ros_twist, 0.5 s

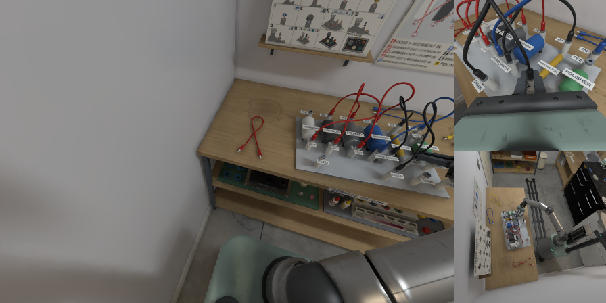R 578 -382 895, 55 68 -48, 78 -63 0, 13. Base. Camera 2 173 1422, 56 19 -80, 32 -95 0

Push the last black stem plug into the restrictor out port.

twist: {linear: {x: 0.000, y: 0.000, z: 0.001}, angular: {x: 0.00, y: 0.00, z: 0.00}}
gripper: {position: 0.027}
cmd_vel: {linear: {x: 0.000, y: 0.000}, angular: {z: 0.000}}
